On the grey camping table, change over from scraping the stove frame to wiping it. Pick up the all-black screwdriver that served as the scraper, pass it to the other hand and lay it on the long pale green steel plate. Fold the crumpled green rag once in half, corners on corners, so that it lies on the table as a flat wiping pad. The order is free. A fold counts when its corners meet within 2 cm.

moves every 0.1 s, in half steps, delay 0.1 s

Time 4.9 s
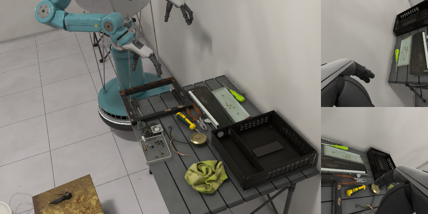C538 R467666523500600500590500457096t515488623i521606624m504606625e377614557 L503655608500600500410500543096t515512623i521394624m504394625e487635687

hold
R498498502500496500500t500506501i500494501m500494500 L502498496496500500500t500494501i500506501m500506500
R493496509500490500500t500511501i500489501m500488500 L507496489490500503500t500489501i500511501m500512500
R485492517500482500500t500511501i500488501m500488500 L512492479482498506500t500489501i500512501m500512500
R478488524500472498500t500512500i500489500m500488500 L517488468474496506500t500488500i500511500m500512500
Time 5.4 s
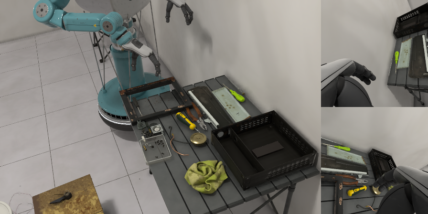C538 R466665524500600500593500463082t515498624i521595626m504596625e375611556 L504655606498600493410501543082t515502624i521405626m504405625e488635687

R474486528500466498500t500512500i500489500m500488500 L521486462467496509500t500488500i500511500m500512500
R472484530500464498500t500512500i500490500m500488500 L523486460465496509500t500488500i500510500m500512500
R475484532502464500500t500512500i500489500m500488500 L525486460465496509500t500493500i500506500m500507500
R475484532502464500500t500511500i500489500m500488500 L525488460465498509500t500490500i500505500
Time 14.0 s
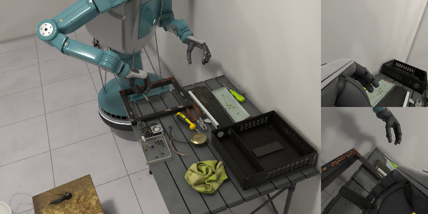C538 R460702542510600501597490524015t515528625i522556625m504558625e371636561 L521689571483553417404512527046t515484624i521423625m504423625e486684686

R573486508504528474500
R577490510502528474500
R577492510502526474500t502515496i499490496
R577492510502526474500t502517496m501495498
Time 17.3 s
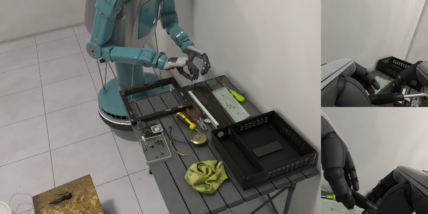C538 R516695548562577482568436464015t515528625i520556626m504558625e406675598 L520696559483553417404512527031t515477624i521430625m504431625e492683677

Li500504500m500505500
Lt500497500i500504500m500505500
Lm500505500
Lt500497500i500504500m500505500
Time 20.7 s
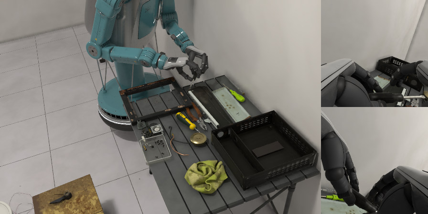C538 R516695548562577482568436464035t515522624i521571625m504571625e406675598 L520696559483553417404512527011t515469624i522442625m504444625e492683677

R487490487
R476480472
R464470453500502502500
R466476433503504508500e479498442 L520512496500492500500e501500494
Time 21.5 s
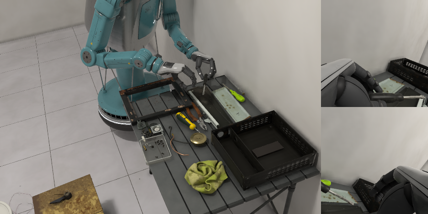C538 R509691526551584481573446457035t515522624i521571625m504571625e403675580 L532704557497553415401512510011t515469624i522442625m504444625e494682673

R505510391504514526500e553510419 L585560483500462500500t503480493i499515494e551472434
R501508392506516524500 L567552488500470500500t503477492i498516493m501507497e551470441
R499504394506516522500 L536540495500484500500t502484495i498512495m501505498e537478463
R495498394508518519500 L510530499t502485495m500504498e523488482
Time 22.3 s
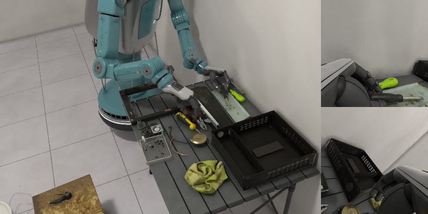C538 R507693484521596484572473436035t515522624i521571625m504571625e422674547 L549720554517552417402513487011t516469624i522442625m504444625e507675658

Lt502483495i498513495
hold
hold
hold
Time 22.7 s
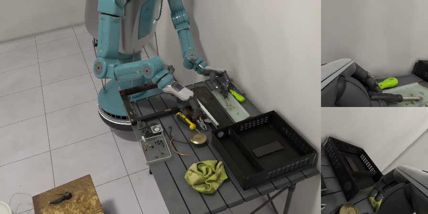C538 R507693483521596483572474435035t515522624i521571625m504571625e423674547 L549720554517552417402512487011t515469624i520441625m504444625e507675658

R494492456506508505500 Lt501491498i500507498m500502499
R487484413513518509500 Lt500500499i501500500m500501500
R483478391515524511500 Lt500501500i500499500m500499500
R481478393513524513500 Lt500501500i500498500m500498500
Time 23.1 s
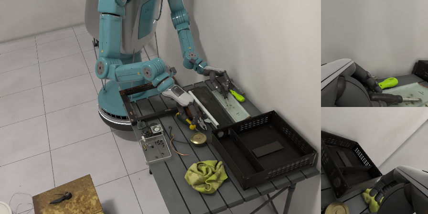C538 R505691472515598488567481428035t515522624i521571625m504571625e427671541 L549720554517552417402512487013t515471624i521441626m504444625e507675658

R483476393513524513500 Lt500501500i499498500m500497500
R483478393513524513500 L498494502500498500500t500502500i500497500m500496500
R483478393513524513500 L488462521500490500500t500508500i500491500m500488501e504512528
R483478397513524513500 L475426540500482500500t500507500m500488501e514516547
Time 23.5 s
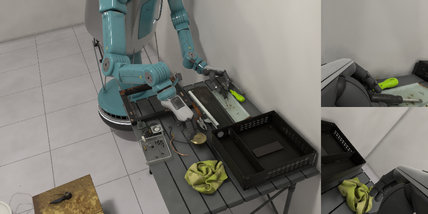C538 R500686447503600498553497415035t515522624i521571625m504571625e441656523 L548717556520552417402513484022t515474624i521436626m504438625e507676660

R485480421509518509500 L466410551500478500500t500504500e522510544
R489488447504512506500 L466414547500478500500t500499500m500497500e526502528
R494496472500506504500 L478444530500486500500e519498510
L491480511e508498501
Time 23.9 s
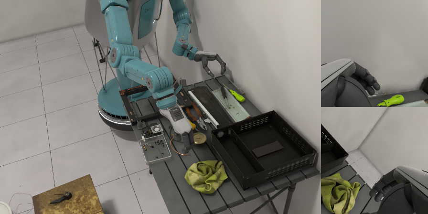C538 R498683435499600504544504410035t515522624i521571625m504571625e449645516 L542701564530552420405512472033t515478624i521430626m504430625e511678667

hold
R502500500
R502500500500500500500
hold
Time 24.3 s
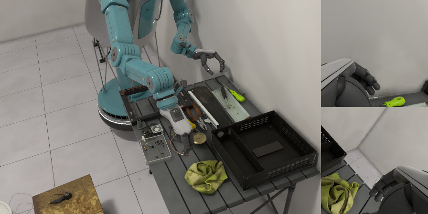C538 R498683435498600503544504410035t515522624i521571625m504571625e450644516 L542700565531553421405512471032t515477624i521430626m504430625e512677667

hold
L500502500
L492510501504504506500
L480524500509512513500e489508511
L464536499516522519500e480512520
L446546501518532525500e474516526
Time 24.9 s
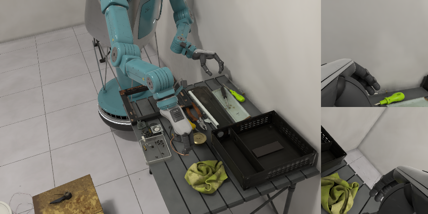C538 R498683435498600503544504410035t515522624i521571625m504571625e450644516 L540703565526556421404509475032t515477624i521430626m504430625e511678668

L432544502515540531500e469516535
L422536505509546531500e461518541
L418518507498550528500e454518548
L425498512486550523500e450516554
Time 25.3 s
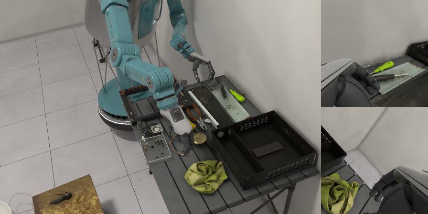C538 R498683435498600503544504410035t515522624i521571625m504571625e450644516 L525712565492566425400490502032t515477624i521430626m504430625e504681674

L441476517473544516500e449512557
L460458523465534509500e451508556
L482450530462522501500e452504554
L501446532463512495500e456502548
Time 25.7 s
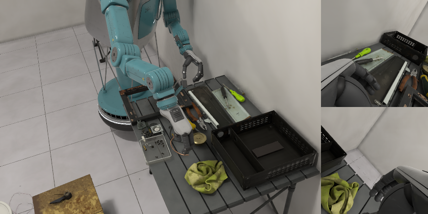C538 R498683435498600503544504410035t515522624i521571625m504571625e450644516 L510706569459548422409483537032t515477624i521430626m504430625e491684688

L511450533467504491500e461498541
L517460533473498490500e469498533
L516472527481496492500e478496524
L511484515490496495500
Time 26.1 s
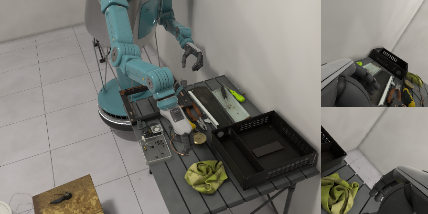C538 R498683435498600503544504410035t515522624i521571625m504571625e450644516 L512696575459534415409496542032t515477624i521430626m504430625e486684695

hold
hold
L500500500
hold
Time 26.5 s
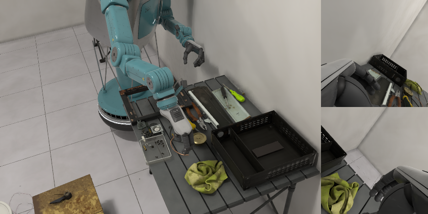C538 R498683435498600503544504410035t515522624i521571625m504571625e450644516 L514694577462531413408500540032t515477624i521430626m504430625e484684696

hold
R500506500 L500506500e494506497
R500524500e502526498 L500522500e485518493
R500542500e502546496 L500540498e481530492
R502552500500500502500e500554496 L500548498e483536491
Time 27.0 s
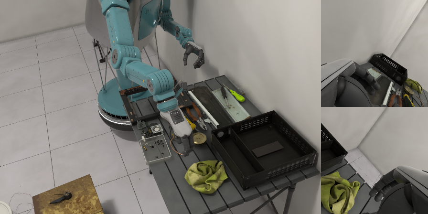C538 R498687435498600503544504410035t515522624i521571625m504571625e450646516 L514697577462531413408499540032t515477624i521430626m504430625e483685696

R500548500e498554494 L500548500e485538493
R500536500e493552493 L500538500e485536493
R500518500500500498500e493542493 L500522500e483530493
R500502500 L500506500e486514495
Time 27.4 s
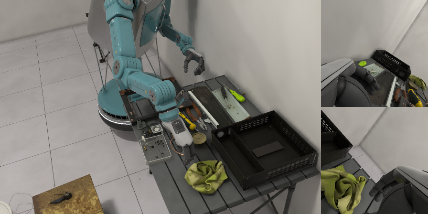C538 R498696435497600503544504410035t515522624i521571625m504571625e450658515 L514707577462531413408500540032t515477624i521430626m504430625e480693694

R498496500500500498500
hold
R500504500
hold
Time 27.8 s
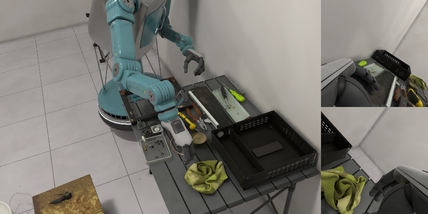C538 R498695435498600503544503410035t515522624i521571625m504571625e449660514 L514706577462531413408500540032t515477624i521430626m504430625e478694693

Rt500502500i501499500m500498500
R504504502500506500500t500505500i501496500m500495500
R512506503500512500500t500505500m500495500
R521510506500522498500t500505500i500496500m500495500
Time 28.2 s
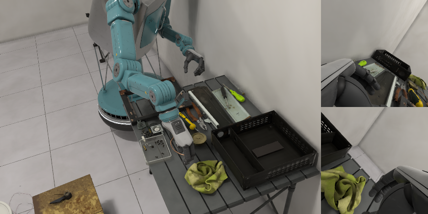C538 R499696435499600503540504409027t515526624i522568625m504567625e450661515 L514707577462531413408500540032t515477624i521430626m504430625e478694694

R527514508498532498500t500504500i500496500m500496500
R533518509498538498500t500503500i500496500
R535516509498538498500t500506498i499497499m500498499
R535516509498538498500t500501500i499500500m500499500
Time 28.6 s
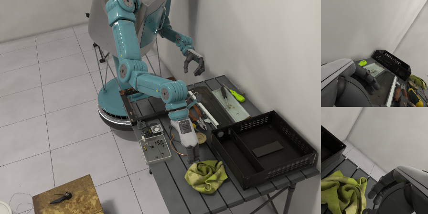C538 R504699437501600503520502402019t515530624i521564625m504564625e455663517 L514707577462531413408500540032t515477624i521430626m504430625e478694693

R535516509498538498500t500505499i500498500m500498500
R535518509498538498500t501512497i500492498m500495499
R533518509498538496500t500498500i500500501m500501500
R533518511498538496500
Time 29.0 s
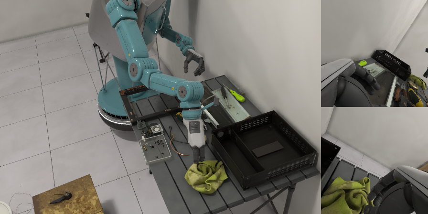C538 R511702439503600501492501400006t516538622i521559624m504560625e465663519 L514707577462531413408500540032t515477624i521430626m504430625e478694693

R533516509498536498500t499492502i500504501
R527512508498528500500t500497501
R518508504498520500500
R508504503500510500500
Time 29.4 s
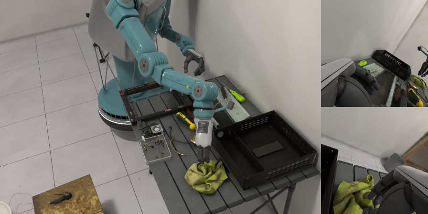C538 R518705440504600499469500405018t515530624i521563625m504563625e475659521 L514707577462531413408500540032t515477624i521430626m504430625e478694693

R504502502500504498500
R500500500
R500500500500500500500
hold
hold
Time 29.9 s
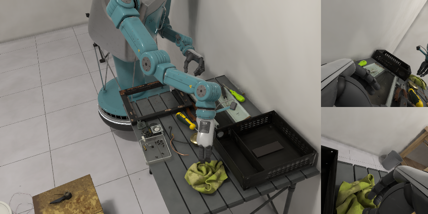C538 R518706441505600498466500406018t515530624i521563625m504563625e477657521 L514707577462531413408500540032t515477624i521430626m504430625e478694694

R500506500
R500514500
R502524500
R502532500
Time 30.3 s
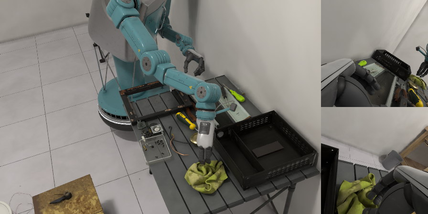C538 R518708441505600498466500406018t515530624i521563625m504563625e477657521 L514707577462531413408500540032t515477624i521430626m504430625e478694694

R502534500
R502534498
R504526500
R502518500
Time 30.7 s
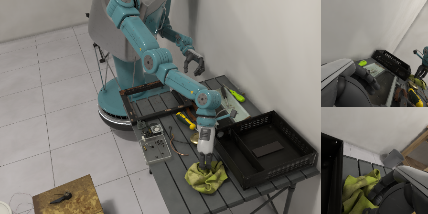C538 R519715440505600499466500406018t515530624i521563625m504563625e480655522 L514707577462531413408500540032t515477624i521430626m504430625e478694694

R502508500
hold
R500500500
hold
hold
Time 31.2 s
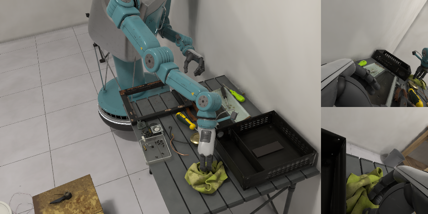C538 R519716440505600498466500406018t515530624i521563625m504563625e480654522 L514707577462531413408500540032t515477624i521430626m504430625e478694694

Rt500505500i500496500m500495500
hold
Ri500496500m500495500
Rt500504500i500496500m500495500
Rt500504500i500496500m500495500
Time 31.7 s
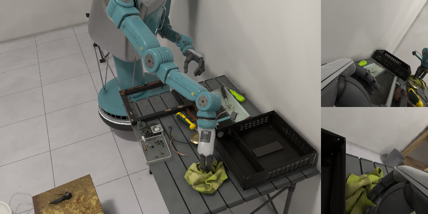C538 R519716440505600498466500406009t515535624i521560625m504559625e480655522 L514707577462531413408500540032t515477624i521430626m504430625e478694693

Rt500504500i500495500m500495500
Rt500504500i500495500m500495500
Rt500505500i500495500m500495500
Rt500506500i500494500m500494500
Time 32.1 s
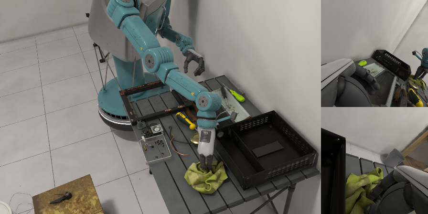C538 R519716440505600498466500406002t515537625i521555626m504553626e480655522 L514707577462531413408500540032t515477624i521430626m504430625e478694694

Rt500507499i500493498m500494499
Rt501511497i500493498m500495498
Rt502526490i498485494m501491495
Rt504539482i497477489m502487492
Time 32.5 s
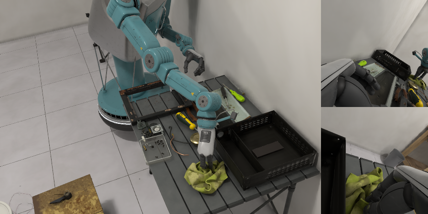C538 R519716440505600498466500406000t515537626i521551626m503550627e480655522 L514707577462531413408500540032t515477624i521430626m504430625e478694694

Rt505542478i498474486m502485491
hold
Ri497474486
Rt505541479
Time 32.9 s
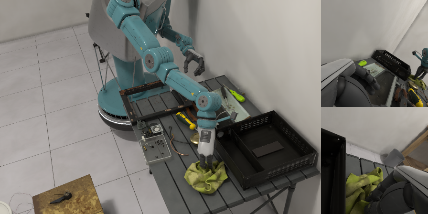C538 R519716440505600498466500406000t515539626i521551626m503549626e480655522 L514707577462531413408500540032t515477624i521430626m504430625e478694694

hold
Rt505541479
hold
R500496500500498500500
R496488502500494500500
R493474507500486500500
R489456511500476500500
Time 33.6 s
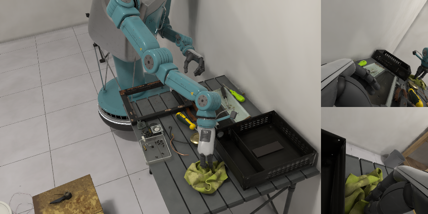C538 R519715440505600498468500405000t515539626i522551626m503550626e479657522 L514707577462531413408500540032t515477624i521430626m504430625e478694694

R485444513498472500500
R483440513498470500500
R485448513500472500500
R489460509500478500500
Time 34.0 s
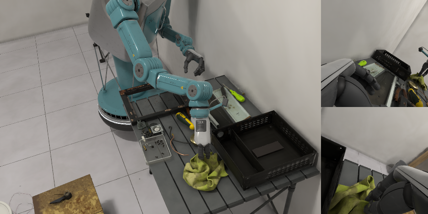C538 R516704443505600498486498401000t515539626i522552626m503549626e468666523 L514707577462531413409500540032t515477624i521430626m504430625e478694694

R495476506500488500500
R498490502
hold
hold
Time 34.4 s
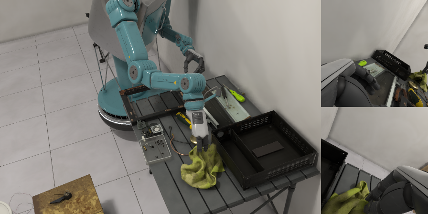C538 R515699445505600498497498400000t516539626i522552626m503549626e463667522 L514707577462531413409500540032t515477624i521430626m504430625e478694694

hold
R500500500500498500500
hold
hold
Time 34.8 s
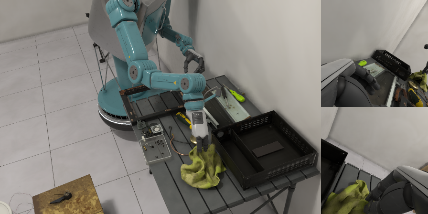C538 R514699445505600498497498400000t516539626i522552626m503549626e463667522 L514707577462531413408500540032t515477624i521430626m504430625e478694694

hold
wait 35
R496488502498496500500
R493476507496488500500
R485458511494478499500
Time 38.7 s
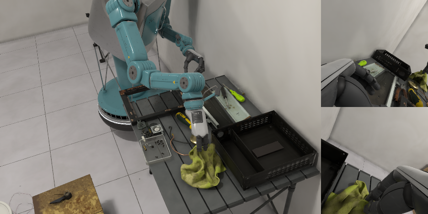C538 R514697445505600497499497400000t516539626i522552626m503549626e463667522 L514707577462531413408500540032t515477624i521430626m504430625e478694694

R481442516490472499500
R479434518488468499500
R480434520490466499500e445498489
R477434518490466499500
